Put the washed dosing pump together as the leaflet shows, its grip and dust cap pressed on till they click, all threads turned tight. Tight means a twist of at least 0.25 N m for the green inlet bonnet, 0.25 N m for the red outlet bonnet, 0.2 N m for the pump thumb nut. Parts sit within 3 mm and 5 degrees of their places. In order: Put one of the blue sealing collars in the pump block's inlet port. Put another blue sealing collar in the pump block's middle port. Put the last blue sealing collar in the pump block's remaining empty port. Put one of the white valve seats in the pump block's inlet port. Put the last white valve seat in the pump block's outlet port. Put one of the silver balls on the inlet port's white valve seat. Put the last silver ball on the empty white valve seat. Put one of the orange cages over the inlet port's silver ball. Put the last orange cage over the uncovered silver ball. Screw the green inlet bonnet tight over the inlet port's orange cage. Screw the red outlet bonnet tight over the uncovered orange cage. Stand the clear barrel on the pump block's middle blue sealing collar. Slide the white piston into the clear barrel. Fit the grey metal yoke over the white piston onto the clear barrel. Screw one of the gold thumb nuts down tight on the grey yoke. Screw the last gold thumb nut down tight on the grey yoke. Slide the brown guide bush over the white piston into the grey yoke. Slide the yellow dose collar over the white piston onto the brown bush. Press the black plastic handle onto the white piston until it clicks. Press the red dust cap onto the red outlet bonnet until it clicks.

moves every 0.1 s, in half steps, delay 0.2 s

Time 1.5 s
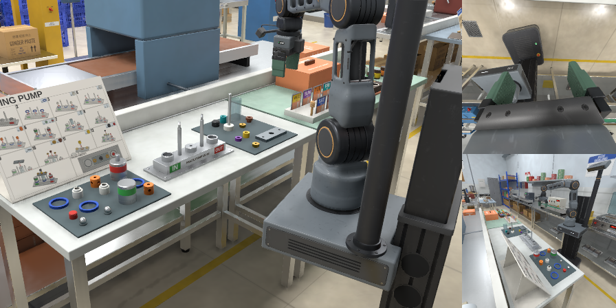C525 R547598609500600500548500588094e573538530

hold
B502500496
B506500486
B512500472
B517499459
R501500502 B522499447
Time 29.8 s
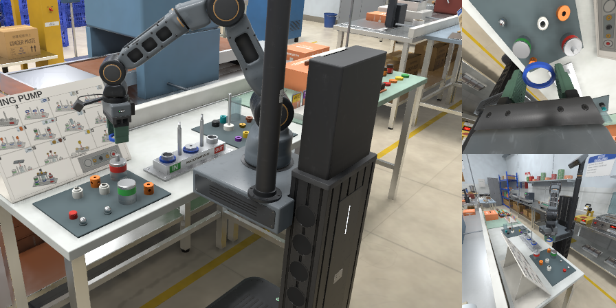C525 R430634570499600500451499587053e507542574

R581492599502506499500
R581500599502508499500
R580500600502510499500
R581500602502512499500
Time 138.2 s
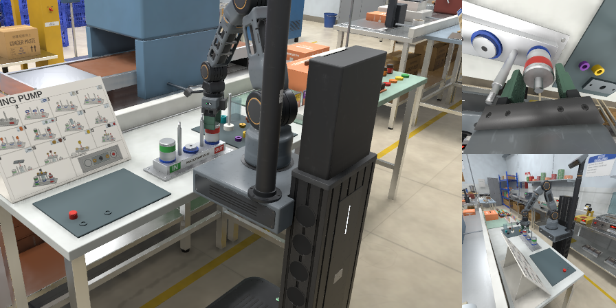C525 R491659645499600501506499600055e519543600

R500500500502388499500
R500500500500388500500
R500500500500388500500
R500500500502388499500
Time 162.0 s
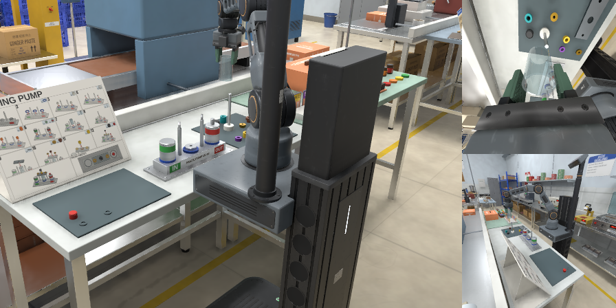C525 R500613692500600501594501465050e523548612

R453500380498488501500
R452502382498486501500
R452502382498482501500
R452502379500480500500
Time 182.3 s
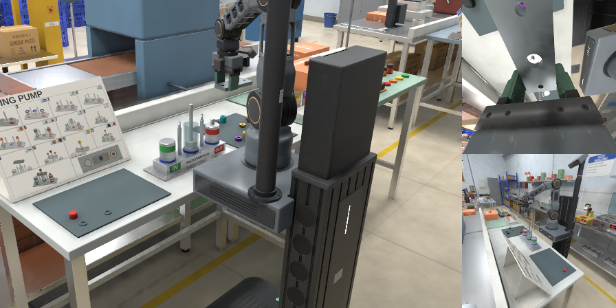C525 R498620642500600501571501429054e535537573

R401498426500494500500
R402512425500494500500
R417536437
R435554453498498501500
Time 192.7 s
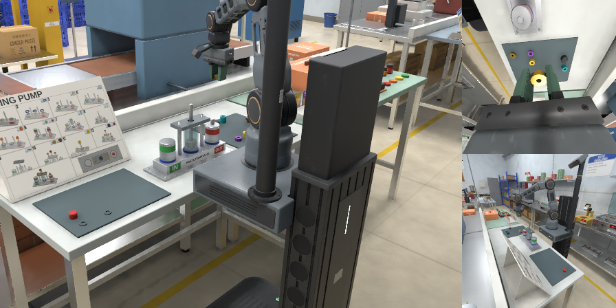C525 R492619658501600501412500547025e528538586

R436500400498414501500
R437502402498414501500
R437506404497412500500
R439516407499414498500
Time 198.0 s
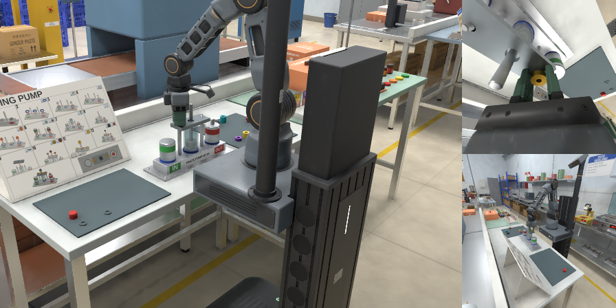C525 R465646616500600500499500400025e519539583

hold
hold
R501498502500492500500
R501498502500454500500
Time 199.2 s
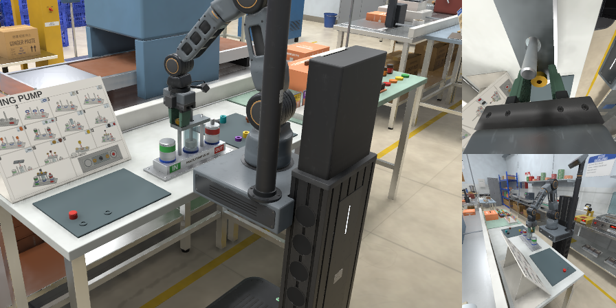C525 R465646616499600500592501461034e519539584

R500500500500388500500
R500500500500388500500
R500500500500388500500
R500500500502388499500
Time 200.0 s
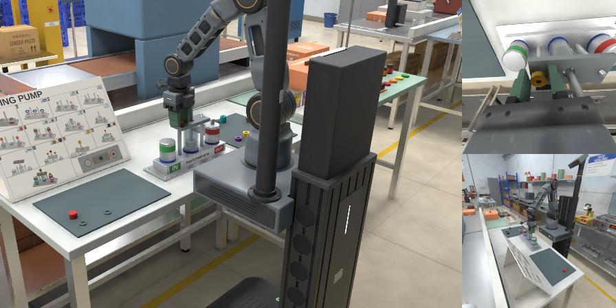C525 R465646616499600500529500596034e519539584

R500500500500390500500
R500500500500390500500
R500500500500390500500
R500500500502388499500
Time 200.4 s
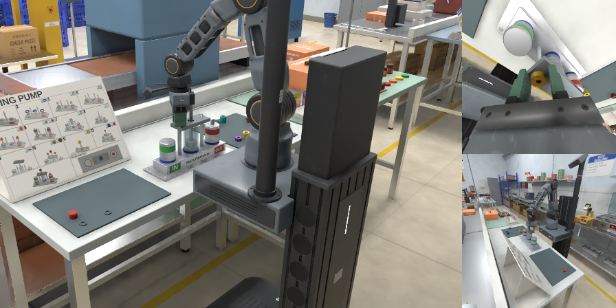C525 R465646616499600500458500591034e519539584

R500500500502388499500
R500500500500388500500
R500500500500388500500
R500500500500388500500
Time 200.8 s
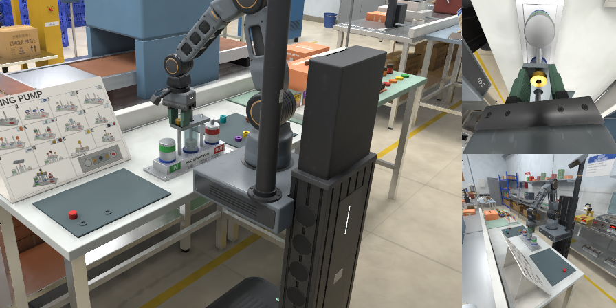C525 R465646616500600500405500530034e519539584

R500500500500386500500
R501500502500386500500
R501500502500398500500
R500498500500434500500
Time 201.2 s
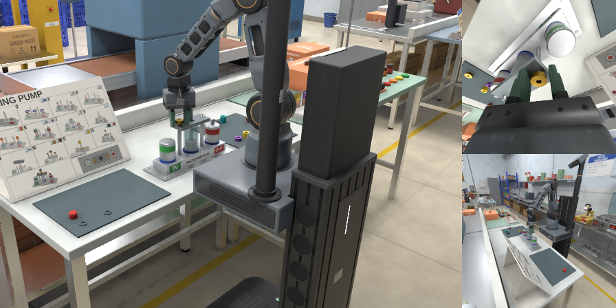C525 R465646616500600500414500449034e519539584

hold
R500500500
R500500500500500500480
hold
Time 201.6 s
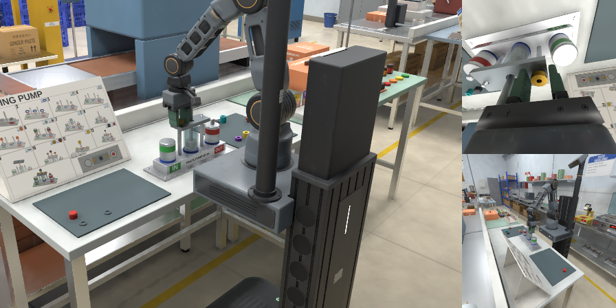C525 R465646616500600500432500427034e519539584

R500500500
hold
hold
hold
hold
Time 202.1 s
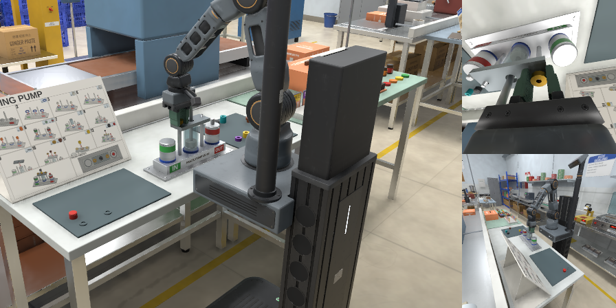C525 R465646616500600500432500427025e519539584

hold
R501500502500546500500
R500500500500592500500
R500500500500612500500
R500500500500612500500
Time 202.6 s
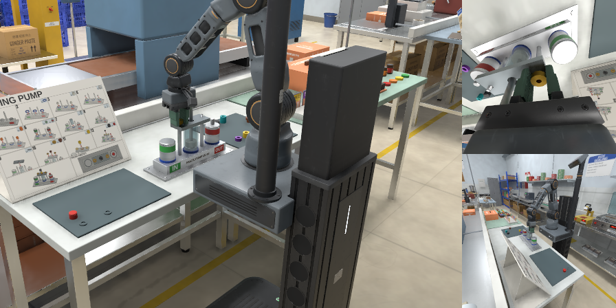C525 R465646616500600500412500453025e519539584

R500500500500612500500
R500500500500610500500
R500500500500614500500
R500500500500612500500
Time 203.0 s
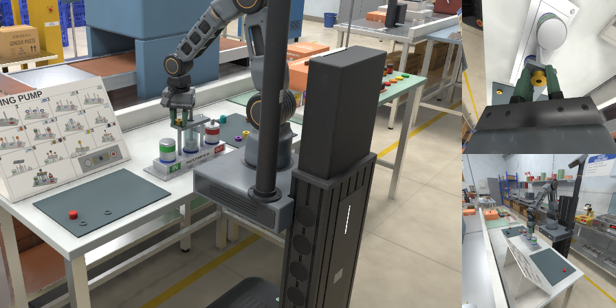C525 R465646616500600500410500543025e519539584

R500500500500612500500
R500500500500610500500
R500500500501612502500
R498500501501612502500
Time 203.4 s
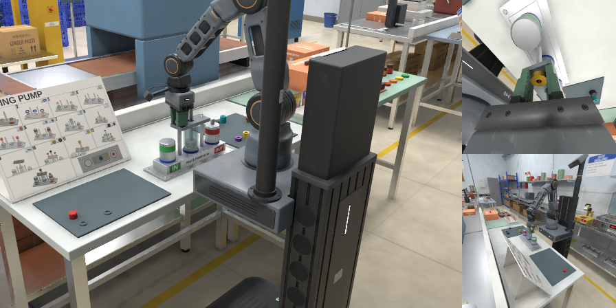C525 R465646616500600500461500592025e519539584

R498500501500612500500
R498500501500612500500
R500500503500610500500
R500500503500610500500
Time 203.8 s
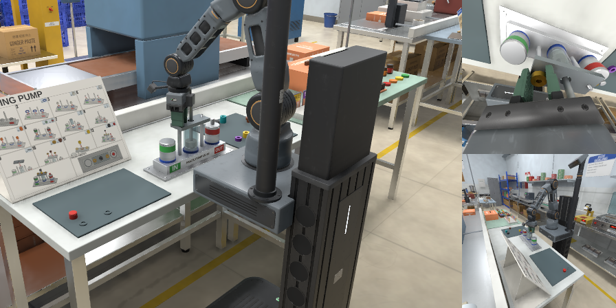C525 R465646616500600500543500590025e519539584

R500500503500612500500
R500500503500614500500
R500500503500612500500
R501500502500612500500
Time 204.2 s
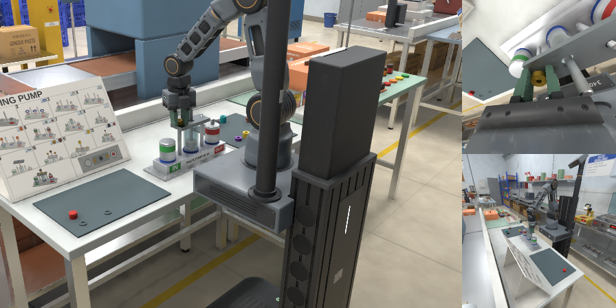C525 R465646616500600500596500529025e519539584

R501500502500612500500
R501500502500612500500
R501500502500612500500
R501500502500614500500
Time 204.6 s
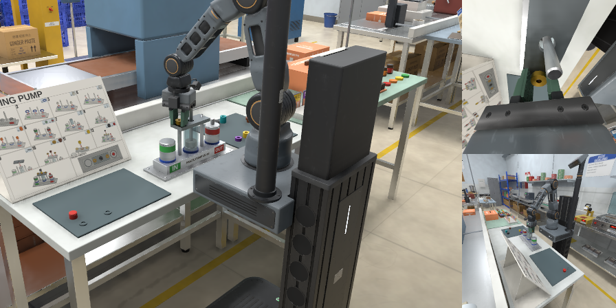C525 R465646616500600500586500449025e519539584

R501500502500612500500
R501500502500612500500
R501500502500610500500
R501500502500602500510
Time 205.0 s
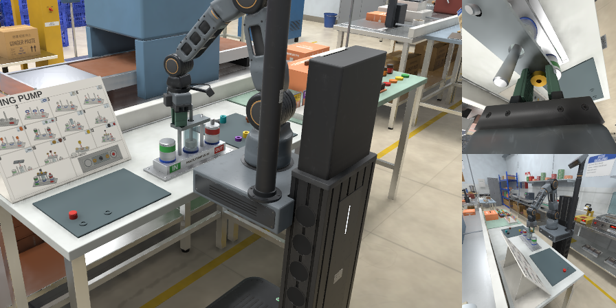C525 R465646616500600500519500402025e519539584

R501500502500564500509
R501500502500526500500
hold
hold
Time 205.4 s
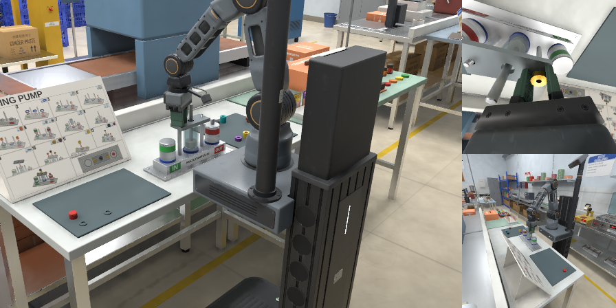C525 R465646616500600500470500405025e519539584

hold
R500500500500492500500
R500500500500452500500
R500500500500410500500
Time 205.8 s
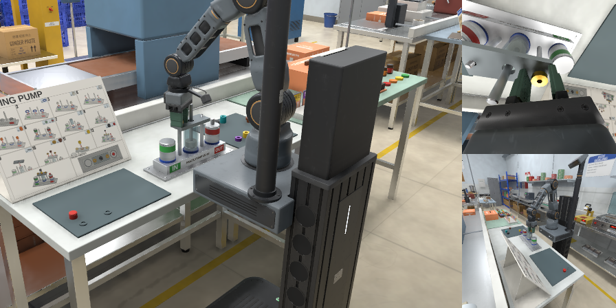C525 R465646616500600500476500403034e519539584

R500500500500392500500
R500500500500390500500
R500500500500390500500
R500500500500388500500
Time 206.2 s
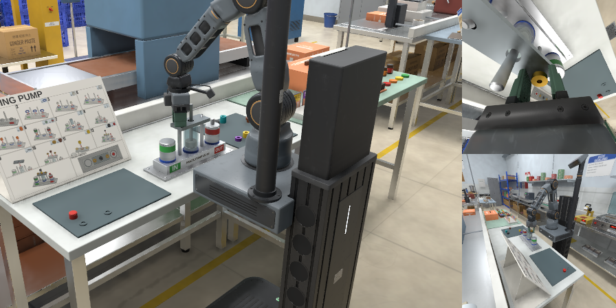C525 R465646616500600500543500410034e519539584

R500500500500388500500
R500500500500388500500
R500500500500390500500
R500500500500388500500
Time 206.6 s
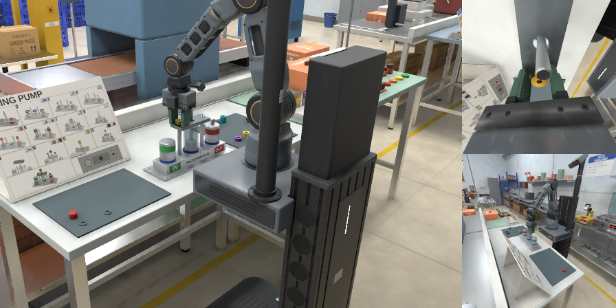C525 R465646616500600500598500481034e519539584

R500500500500388500500
R500500500500388500500
R500500500500388500500
R500500500500388500500
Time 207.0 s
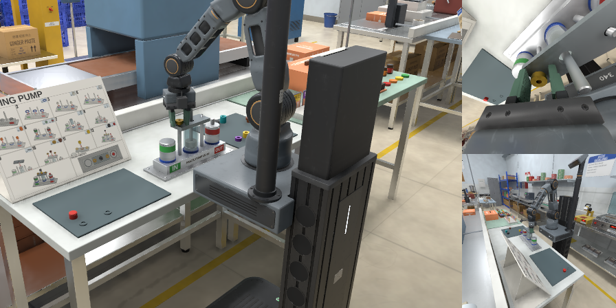C525 R465646616500600500586500552034e519539584

R500500500500388500500
R500500500500390500500
R500500500500390500500
R500500500500390500500
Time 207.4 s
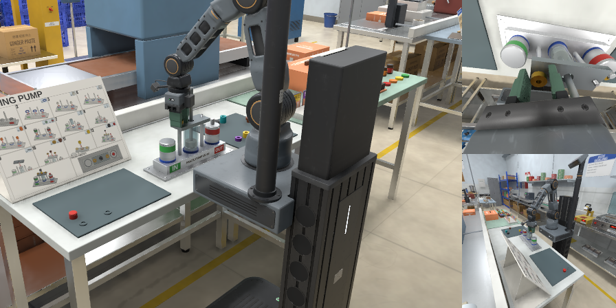C525 R465646616500600500509500600034e519539584

R500500500501388502500
R500500500501388502500
R500500500502388499500
R500500500502386499500
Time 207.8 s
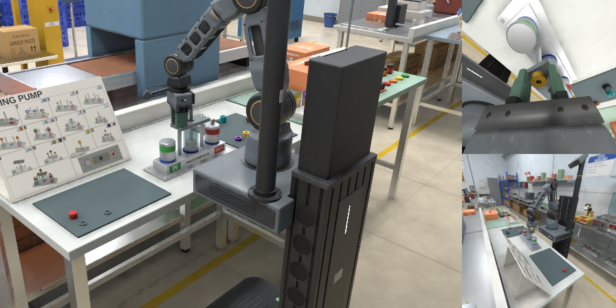C525 R465646616499600500441499581034e519539584

R500500500500390500500
R501498502500390500500
R501498502500388500500
R500500500500390500500
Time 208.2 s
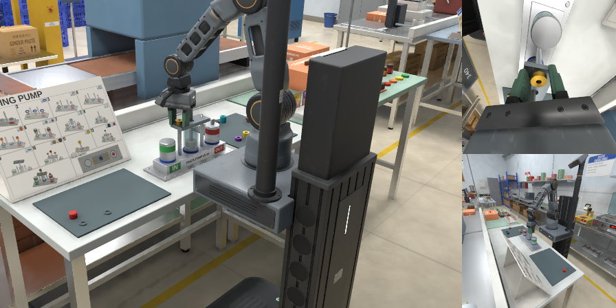C525 R465646616500600500400500510034e519539584

R500500500500388500500
R500500500500396500500
R500500500500434500500
hold
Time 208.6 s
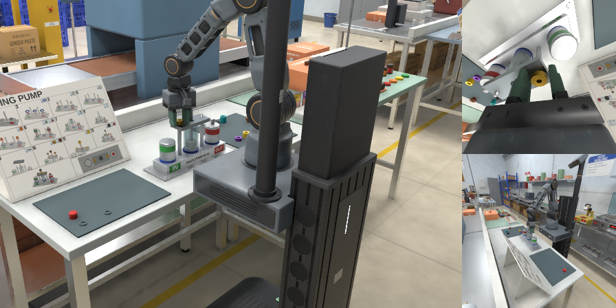C525 R465646616500600500424500435034e519539584

hold
R500500500500500500480
hold
hold
hold
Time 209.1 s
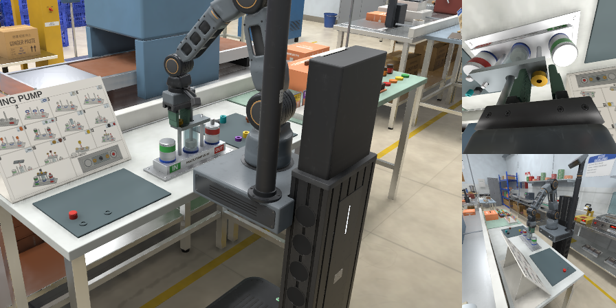C525 R465646616500600500432500427034e519539584

hold
hold
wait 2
R501500502500546500500
R500500500500592500500
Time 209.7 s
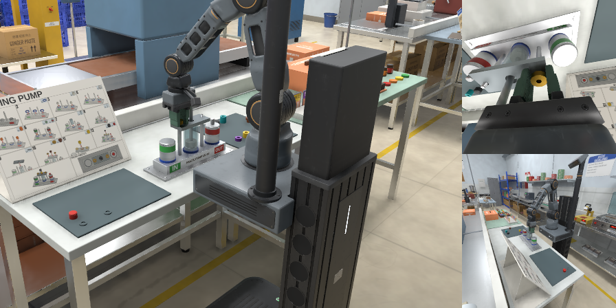C525 R465646616500600500432500427025e519539584

R500500500500612500500
R500500500500614500500
R500500500500612500500
R500500500500610500500
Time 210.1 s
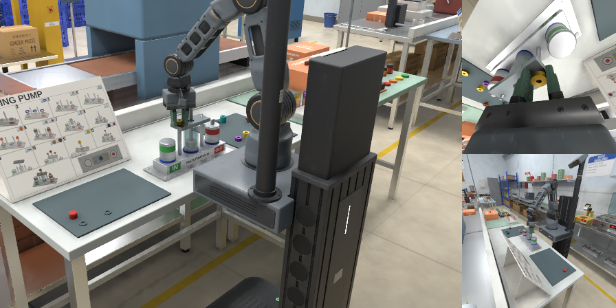C525 R465646616500600500401500483025e519539584

R500500500500610500500
R500500500500612500500
R500500500500612500500
R500500500500614500500
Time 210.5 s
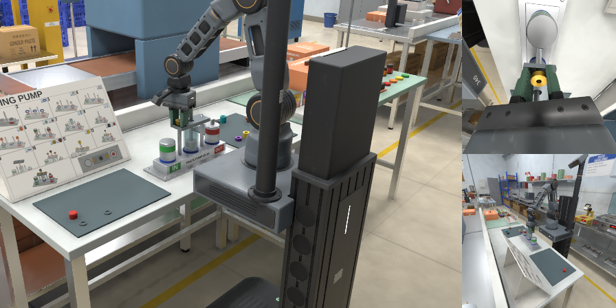C525 R465646616500600500421500561025e519539584

R500500500500614500500
R498500501500612500500
R498500501500612500500
R498500501500612500500
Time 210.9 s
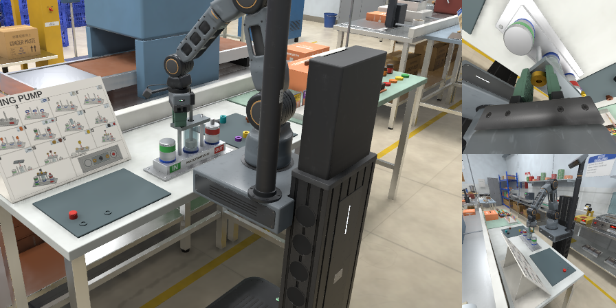C525 R465646616500600500492500600025e519539584

R500500503501612502500
R500500503501610502500
R500500503500612500500
R500500503498612501500
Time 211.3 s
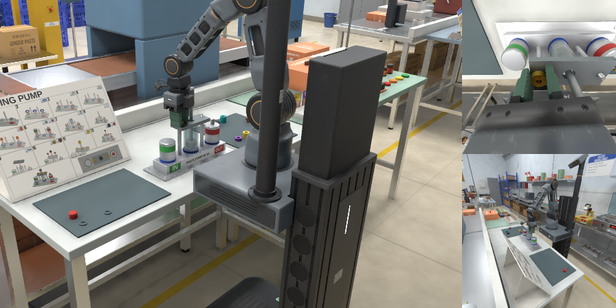C525 R465646616500600500569500572025e519539584

R500500503500612500500
R501500502500610500500
R501500502500612500500
R501500502500610500500
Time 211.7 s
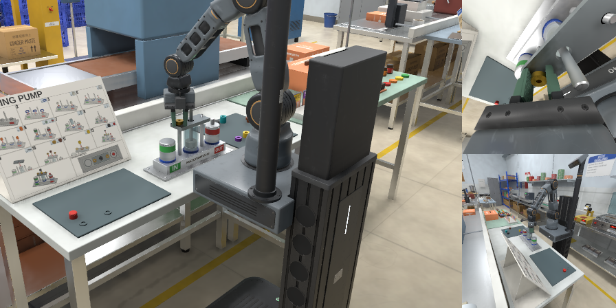C525 R465647616500600500599500487025e519540584

R501500502500612500500
R501500502500614500500
R501500502500614500500
R501500502500612500500
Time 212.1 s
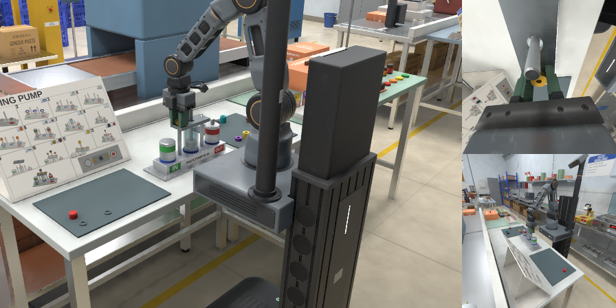C525 R465647616500600500566500425025e518540584

R501500502500610500500
R501500502500604500510
R501500502500566500509
R501500502500524500500
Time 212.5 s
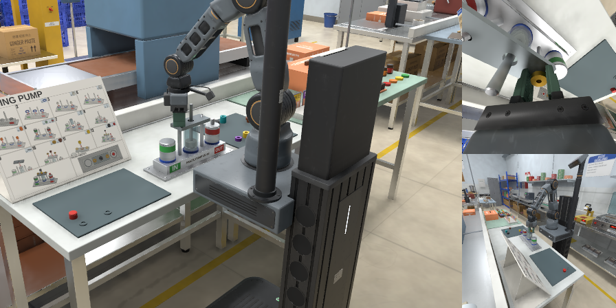C525 R465647616500600500489500401025e518540584

R501500502500504500500
hold
hold
R500500500500492500500
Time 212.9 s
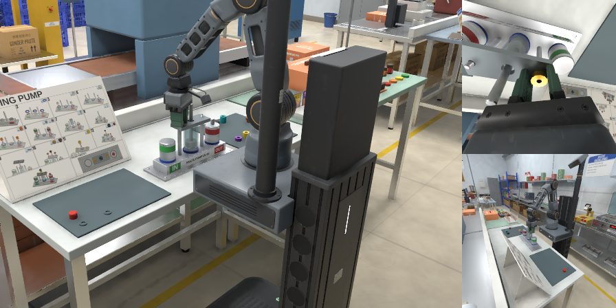C525 R465647616500600500469500405034e519540584

R500500500500452500500
R500500500500412500500
R500500500500392500500
R500500500500390500500
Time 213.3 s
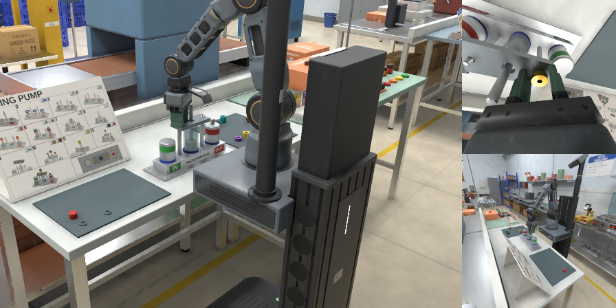C525 R465647616500600500503500400034e519540584

R500500500500388500500
R500500500500390500500
R500500500500388500500
R500500500500390500500
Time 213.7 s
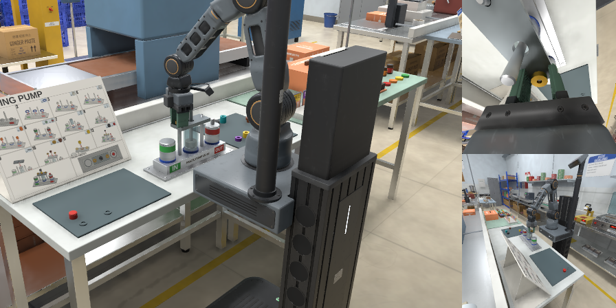C525 R465647616500600500569500427034e519540584

R500500500500388500500
R500500500500396500500
R500500500500436500500
R501500502500476500500
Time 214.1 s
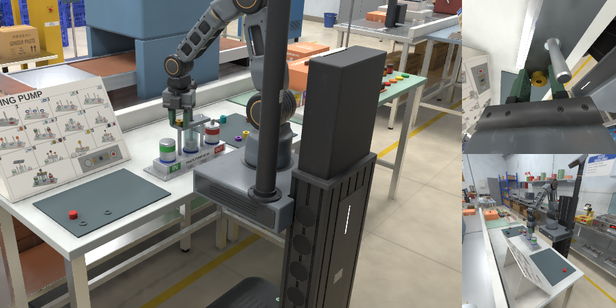C525 R465647616500600500600500500034e519539584

hold
R500500500500500500480
hold
hold
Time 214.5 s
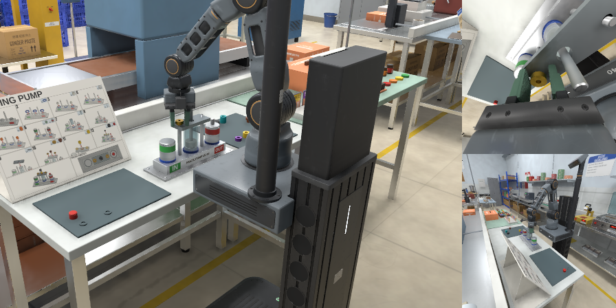C525 R465647616500600500598500520034e519539584

hold
hold
hold
R501500502500506500500
R501500502500540500500
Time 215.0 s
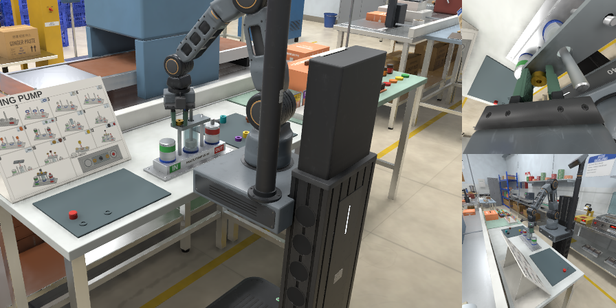C525 R465647616500600500598500520025e519539584

R501500502500578500500
R501500502500596500500
R501500502500598500500
R500500500500600500500
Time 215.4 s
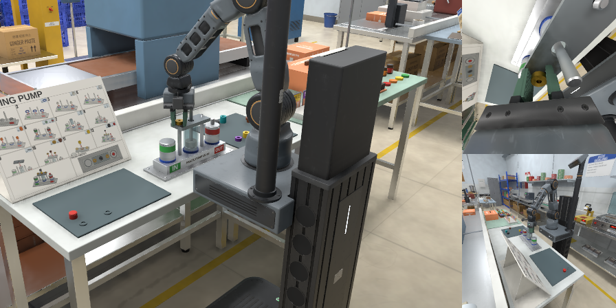C525 R465647616500600500598500483025e519540584

R500500500500596500500
R500500500500592500500
R500500500500582500500
R500500500500568500500
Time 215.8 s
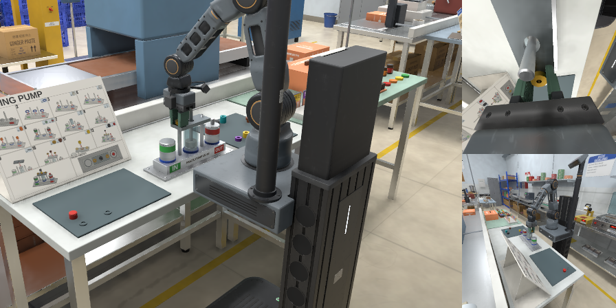C525 R465647616500600500562500422025e519540584

R500502500500552500500
R500500500500538500500
R501500502500528500500
R501502502500520500500
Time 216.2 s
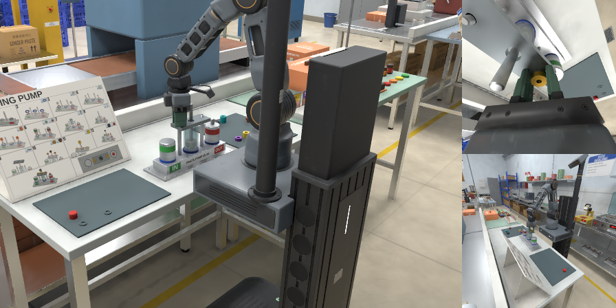C525 R465647616500600500520500402025e518540584

R500502500500514500500
R498500501500510500500
hold
hold
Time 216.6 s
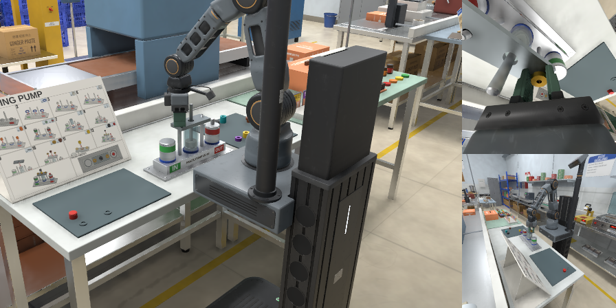C525 R465647616500600500511500401025e519539584

R498502501500504500510
R498502501500504500507
hold
hold
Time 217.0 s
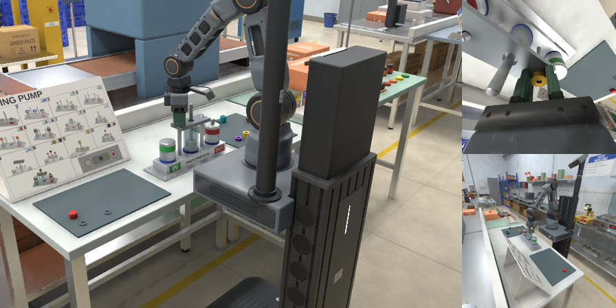C525 R465647616500600500509500400032e518540584

hold
hold
hold
hold
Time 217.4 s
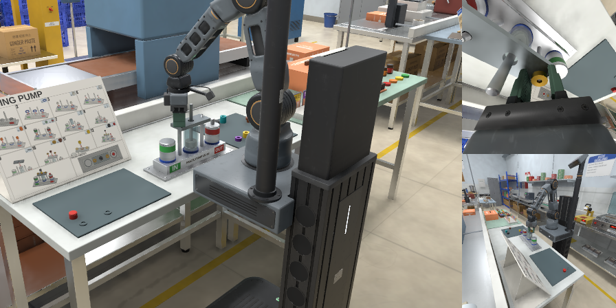C525 R465647616500600500508500400032e518540584

R502482499
R502458499
R500426500
R501402502500498500500
R511396507500490500500
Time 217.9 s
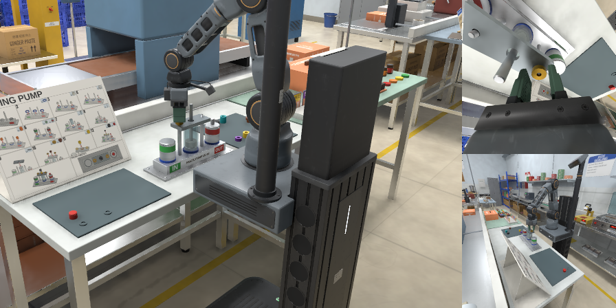C525 R465638616500600500508500400032e524538581

R523406515500478500505
R543438527500460500500
R562468537500446500500
R572490544500436500500
